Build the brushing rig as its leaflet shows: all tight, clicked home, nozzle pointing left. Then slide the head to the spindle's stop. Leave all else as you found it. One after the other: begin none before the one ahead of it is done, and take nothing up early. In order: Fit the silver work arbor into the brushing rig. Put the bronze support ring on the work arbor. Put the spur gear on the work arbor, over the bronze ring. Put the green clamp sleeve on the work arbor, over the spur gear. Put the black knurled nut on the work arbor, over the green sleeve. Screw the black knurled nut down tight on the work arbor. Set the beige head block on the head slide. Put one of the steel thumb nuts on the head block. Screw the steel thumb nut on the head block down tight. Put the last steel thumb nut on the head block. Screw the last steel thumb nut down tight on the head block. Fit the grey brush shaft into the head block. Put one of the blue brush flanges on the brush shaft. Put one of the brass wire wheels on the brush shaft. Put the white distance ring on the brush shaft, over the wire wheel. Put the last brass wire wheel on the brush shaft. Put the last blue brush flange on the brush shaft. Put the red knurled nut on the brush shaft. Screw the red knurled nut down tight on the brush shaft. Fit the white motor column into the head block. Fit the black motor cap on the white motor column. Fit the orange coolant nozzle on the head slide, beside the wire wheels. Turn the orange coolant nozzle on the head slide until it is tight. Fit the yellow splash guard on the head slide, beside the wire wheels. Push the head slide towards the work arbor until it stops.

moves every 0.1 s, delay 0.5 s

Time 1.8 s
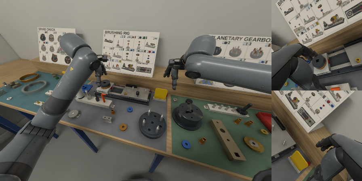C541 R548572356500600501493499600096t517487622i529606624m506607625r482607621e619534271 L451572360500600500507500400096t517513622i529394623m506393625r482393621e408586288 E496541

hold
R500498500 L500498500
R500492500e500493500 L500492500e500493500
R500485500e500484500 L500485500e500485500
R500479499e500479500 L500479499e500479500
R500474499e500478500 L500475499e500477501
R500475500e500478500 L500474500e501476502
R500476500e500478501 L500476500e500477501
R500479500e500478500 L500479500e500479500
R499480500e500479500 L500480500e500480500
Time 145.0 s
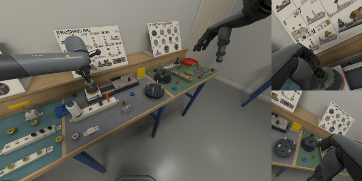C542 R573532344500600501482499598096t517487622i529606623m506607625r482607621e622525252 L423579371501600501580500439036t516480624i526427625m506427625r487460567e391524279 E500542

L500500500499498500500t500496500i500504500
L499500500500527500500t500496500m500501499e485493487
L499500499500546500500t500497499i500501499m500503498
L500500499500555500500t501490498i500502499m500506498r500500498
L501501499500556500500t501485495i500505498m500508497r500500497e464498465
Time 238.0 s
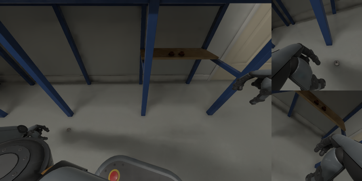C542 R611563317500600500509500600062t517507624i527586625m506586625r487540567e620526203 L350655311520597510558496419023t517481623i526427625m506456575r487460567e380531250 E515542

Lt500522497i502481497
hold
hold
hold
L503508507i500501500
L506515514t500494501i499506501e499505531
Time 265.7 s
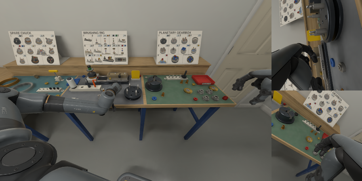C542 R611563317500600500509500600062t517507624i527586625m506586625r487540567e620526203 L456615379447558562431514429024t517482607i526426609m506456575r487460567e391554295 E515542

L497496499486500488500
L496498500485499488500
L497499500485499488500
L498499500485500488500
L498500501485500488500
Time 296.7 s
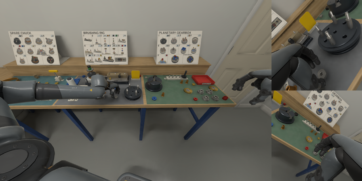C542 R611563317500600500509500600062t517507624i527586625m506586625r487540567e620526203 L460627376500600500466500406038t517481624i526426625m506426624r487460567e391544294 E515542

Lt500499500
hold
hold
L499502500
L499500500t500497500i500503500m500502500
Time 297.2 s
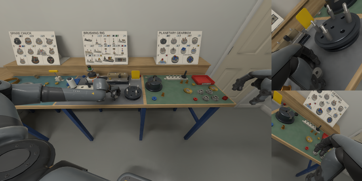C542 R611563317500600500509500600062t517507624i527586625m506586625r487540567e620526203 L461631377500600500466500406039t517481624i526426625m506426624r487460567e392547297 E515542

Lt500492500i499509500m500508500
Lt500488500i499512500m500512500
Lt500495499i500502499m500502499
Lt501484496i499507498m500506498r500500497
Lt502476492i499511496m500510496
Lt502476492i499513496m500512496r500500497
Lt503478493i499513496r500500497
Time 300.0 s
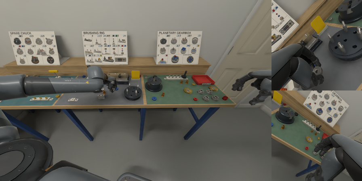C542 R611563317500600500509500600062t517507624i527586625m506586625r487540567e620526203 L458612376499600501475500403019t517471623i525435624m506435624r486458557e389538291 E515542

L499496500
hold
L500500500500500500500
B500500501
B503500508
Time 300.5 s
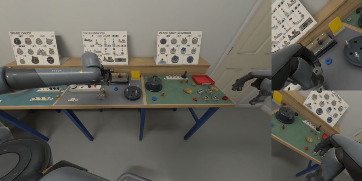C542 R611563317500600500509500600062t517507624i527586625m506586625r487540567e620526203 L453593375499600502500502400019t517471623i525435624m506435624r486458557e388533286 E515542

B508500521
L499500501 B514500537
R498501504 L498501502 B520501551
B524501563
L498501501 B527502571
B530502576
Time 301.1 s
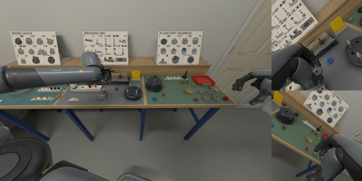C542 R611563317500600501509499600062t517507624i527586625m506586625r487540567e620526202 L453593375498600502500502400019t517471623i525435624m506435624r486458557e388533287 E515542

R499499500 B530502578
B530502576
L499500500500499500500 B528502573
L499500500 B525502564
L500499499500500500500 B521502553
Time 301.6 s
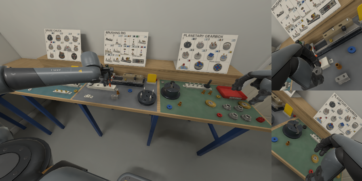C542 R611564317500600500509500600062t517507624i527586625m506586625r487540567e619526198 L452593375498600501500501400019t517471623i525435624m506435624r486458557e389533287 E515542

B516501539
R501500497 L501498498 B510501524
L502498498 B505501509
R502499496 L503498498 B504501493
L502499499 B508501477
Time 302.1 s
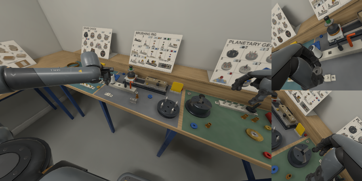C542 R611563317500600500509500600062t517507624i527586625m506586625r487540567e620526199 L452593375498600501501501400019t517471623i525435624m506435624r486458557e389533286 E515542

B515500461
R502502502 L502501503 B521500448
B525499438
R502502501 L503500502 B528499430
R502500498 L502499499500501500500 B530498425
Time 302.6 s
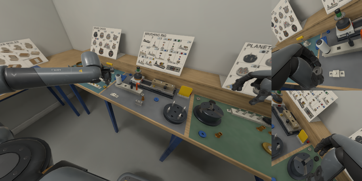C542 R611563317500600500509500600062t517507624i527586625m506586625r487540567e621526203 L453593375498600501501501400019t517471623i525435624m506435624r486458557e388533286 E515542

L501499499 B530498424
B530498426
B528499432
B524499441
B519499452
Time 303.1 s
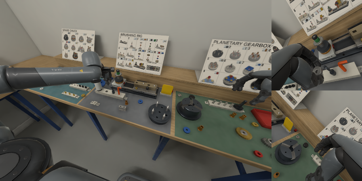C542 R611564316500600500509500600062t517507624i527586625m506586625r487540567e620526204 L453593375498600501501501400019t517471623i525435624m506435624r486458557e386533282 E515542

R498498498 L498498497 B514500465
B508500482
R498499500
L497500499t502477492i499512497m500512494
hold
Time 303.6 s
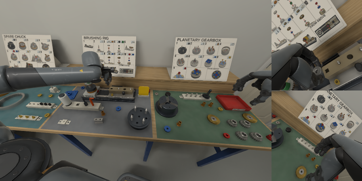C542 R612564316500600500509500600062t517507624i527586625m506586625r487540567e620526203 L453593375498600501500501400019t517471623i525435624m506435624r486458557e386533283 E515542

hold
hold
hold
hold
hold
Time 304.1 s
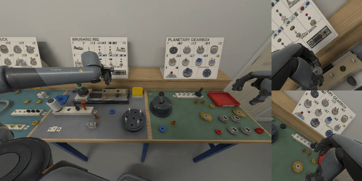C542 R611563317500600500509500600062t517507624i527586625m506586625r487540567e620526203 L453593375498600501500501400019t517471623i525435624m506435624r486458557e388533286 E515542

L506510501500501500500
L511520502500502500500
L511525502
L506523502
L502514500
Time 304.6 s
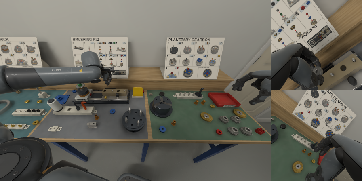C542 R611563317500600500509500600062t517507624i527586625m506586625r487540567e620526203 L453593375498600501500501400019t517471623i525435624m506435623r486458557e388533286 E515542

L500505499
hold
hold
L501499500
Lt502477492m500511496
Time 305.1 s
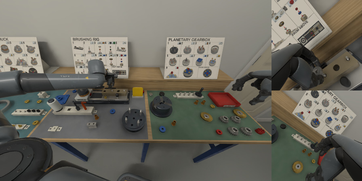C542 R611564317500600500509500600062t517507624i527586625m506586625r487540567e620526203 L456603376498600501498501400019t517471623i525435624m506435623r486458557e389537290 E515542

L499503502500500499500
L497509504499500498500
L496512505499500498500
L497511505
L499510503500500499500
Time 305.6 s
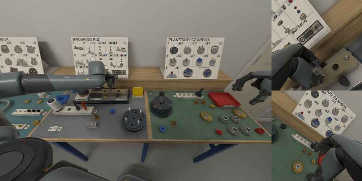C542 R611563317500600500509500600062t517507624i527586625m506586625r487540567e620526203 L457604376498600501498501400019t517471623i525435624m506435623r486458557e389537291 E515542

L500508501
L500507499
L500507499
L500506500
hold
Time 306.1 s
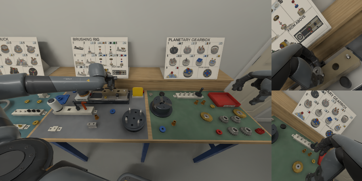C542 R611563317500600500509500600062t517507624i527586625m506586625r487540567e620526203 L456608378501600500498500400019t516471623i525435624m506435624r486458557e390539291 E515542

hold
L500501500
hold
L500501500499510500500t503479493i499510497m500510496
L500501500499529500500t503481494i499509497m500509496
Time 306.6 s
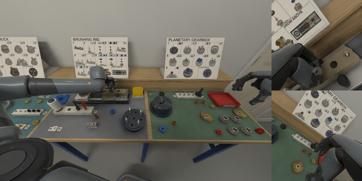C542 R611563317500600500509500600062t517507624i527586625m506586625r487540567e620526203 L456612378501600500498500400019t516471623i525436624m506435624r486458557e390540292 E515542

L500501500500540500500t502482495i499508498
L500501500500540500500t502483495m500508497
L500501500500536500500
L500501500500535500500
L500501500500534501500
L501501500500535501500
L501501500500539500500
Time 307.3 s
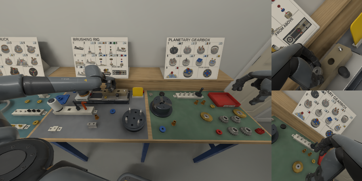C542 R611563317500600500509500600062t517507624i527586625m506586625r487540567e620526203 L455612378501600499464500407020t517471623i525435624m506435624r486458557e389539290 E515542

L501500501500545500500
L501500501500549500500
L501500501499551500500
L501500501499551501500
L501501501500550501500t501483495i500507498m500506498
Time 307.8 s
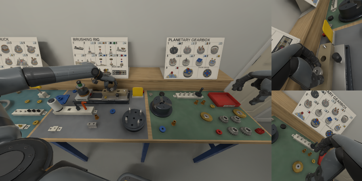C542 R611563317500600500509500600062t517507624i527586625m506586625r487540567e620526203 L455612378500600500419500442020t517472623i525435625m506435624r486458557e391539293 E515542

L502500500500537501500t500483495e531509523
L502500500499518501500
hold
hold
Lt500484495
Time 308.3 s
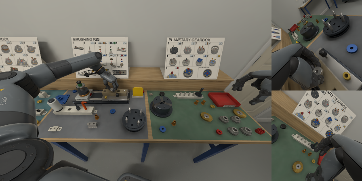C542 R611563317500600500509500600062t517507624i527586625m506586625r487540567e620526203 L455612378500600500405500532020t517472623i525435625m506436624r486458557e404549309 E515542

L501500499500499500500t500492498i500503499m500503499
L501499499500495500500t501500500i500499500m500499500
L500499499500476500500t500501500
L500498499500456501500t500501500i500498500m500498500e464486471
L499498498500446501500t500501500i500498500m500497500
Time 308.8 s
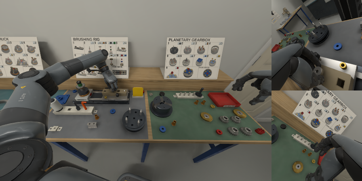C542 R611563317500600500509500600062t517507624i527586625m506586625r487540567e620526203 L455612378500600500422501562020t518472623i525435625m506436624r486458557e412551315 E515542

L500499498500445500500t500502500i500497500m500496500
L500500498500450499500t500508499i501491500m500491500r500501504
L499500499500454500500t499507500m500492501r500502506e482481474
L499500500500458500500r500502507
R500500501 L500500500500462499500r500501505
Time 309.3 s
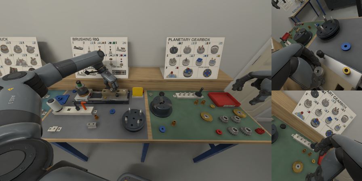C542 R611564317500600500509500600062t517507624i527586625m506586625r487540567e620526202 L455612378500600500405500533025t517475624i525434625m506435624r486458557e403549308 E515542

R500500500 L501500500500464499500m500499500r500500504
L502499500501464500500
L502500500501463500500
L501499500501462500500t500499500
L500500501501459500500
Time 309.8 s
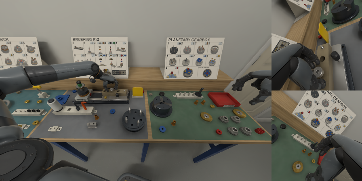C542 R611563317500600500509500600062t517507624i527586625m506586625r487540567e620526203 L455612378499600500416499446041t517483624i526425625m506425624r487460562e390539293 E515542

L500500502500453500500
L500500501500447500500
L500499501500444501500e522514532
L500499501500444501500
L500499501500444501500
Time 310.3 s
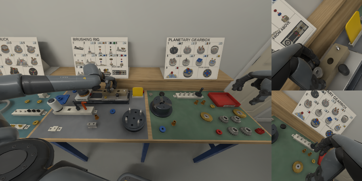C542 R611563317500600500509500600062t517507624i527586625m506586625r487540567e620526203 L455612378500600499461499408042t517483624i526424625m506424625r487460566e388539290 E515542

L499500500499444501500e537514533
L499500500499443501500
Re500501500 L500500499498451501500e535503524
L501500499498472501500
hold
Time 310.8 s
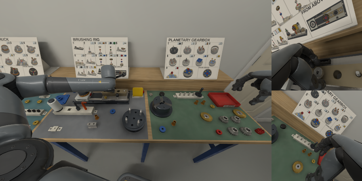C542 R611564317500600500509500600062t517507624i527586625m506586625r487540567e620526203 L455612379502600500559499419042t517482624i526424625m506424625r487460566e397547303 E515542

hold
L499499499
Lt500496500i500504500m500504500
L500500500500501500500t500490500i499509500m500509500e501496500
Lt500488500i499512500m500512500e500493500
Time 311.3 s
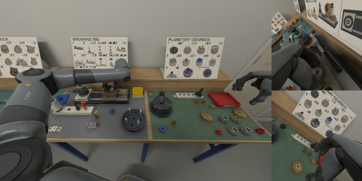C542 R611563317500600500509500600062t517507624i527586625m506586625r487540567e620526203 L455611379501600500600499493042t517482624i526424625m506424625r487460566e413550316 E515542

Lt500497500i500501500m500501500
L499500500500507500500t501493498i500502499m500502499r500500498e497493498
L499500500500527500500t501488496i500503498m500503497r500500497
L500499500500545500500t501485496i500506499m500506498r500500497
L499499499501554500500t501486496i500505499m500506498r500500497
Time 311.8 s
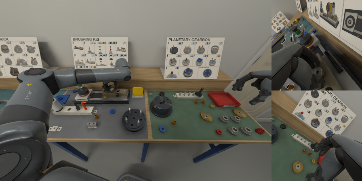C542 R611563317500600500509500600062t517507624i527586625m506586625r487540567e620526203 L455611379501600500600499494034t517479624i526428625m506428625r487460566e414550316 E515542

L498499499501556500500r500500497
L499499499501557500500i500504499r500500497
L499499500500557500500r500500497
L499499500500557500500
L499499500501554499500t499487497r500499497
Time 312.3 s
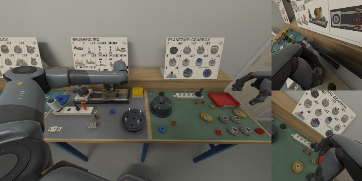C542 R611564317500600500509500600062t517507624i527586625m506586625r487540567e620526203 L455612379500600499591499458021t518471623i525435623m506434623r487460564e407546312 E515542

L499500500501548499500
L499500500501542499500
L498500501500539500500i500505499r500499499
L499500501500536500500e504492503
L499500501500535499500
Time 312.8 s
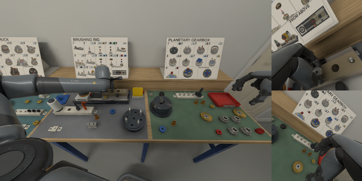C542 R611564317500600500509500600062t517507624i527586625m506586625r487540567e620526203 L456612378500600499520499402020t518471623i525435624m506434623r487460560e391541295 E515542

L499500502500535499500
L500500502500538500500e507514515
L500500501500542500500
L500500501500546499500
L500500501500551499500
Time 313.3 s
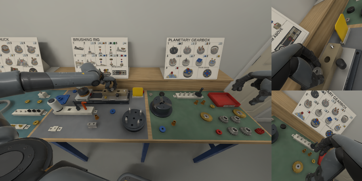C542 R611564317500600500509500600062t517507624i527586625m506586625r487540567e620526203 L455612378499600499442499419020t518471623i525435624m506434623r487458557e389537290 E515542

L500500501500555500500
L500500501500557500500
L501500501500546500500
L502500500499525500500
hold
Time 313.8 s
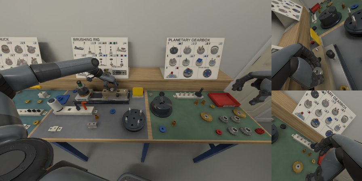C542 R611564317500600500509500600062t517507624i527586625m506586625r487540567e620526203 L455612378499600500401500484020t518471623i525435624m506434624r487458557e395543299 E515542

hold
hold
L502500500t500493498i500502499m500503499
L502500500500496500500t500499500i500501500m500501500e498496499
L502500500500476500500t500501500i500499500m500499500e481492486
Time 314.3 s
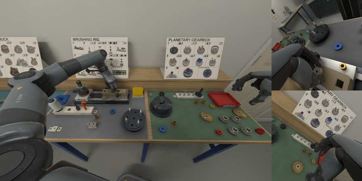C542 R611564317500600500509500600062t517507624i527586625m506586625r487540567e620526203 L454612378500600500421500561020t517471623i525435624m506434624r487458557e410552313 E515542

L502500500500456500500t500501500i500498500m500498500
L501500499500446499500t500501500i500498500m500497500
L501500499500445499500t500501500i500497500m500497500e466478463
L501499499500450499500t500505499i500495500m500496500r500501503
L502499500501455499500t500505500m500497501r500502506
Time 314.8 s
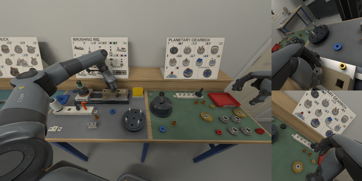C542 R611564317500600500509500600062t517507624i527586625m506586625r487540567e620526203 L454612378500600500420500560021t517472623i525435624m506434624r487458557e410551314 E515542

L501500500501459500500i500497501r500502506
L501500500500461500500i500498501m500499501r500501506
L501499500500464499500m500499500r500500504
L501499500501465499500r500500503
L501500500501464500500
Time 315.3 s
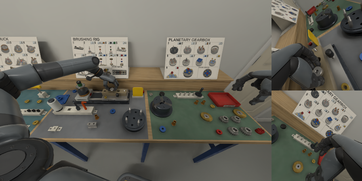C542 R611563317500600500509500600062t517507624i527586625m506586625r487540567e620526203 L455612378499600499403499475029t517475623i526431624m506430624r487458557e394542298 E515542

L501500501501462500500
L501499502501459500500
L500500501501453500500
L500500501500447500500
L500499501500444500500
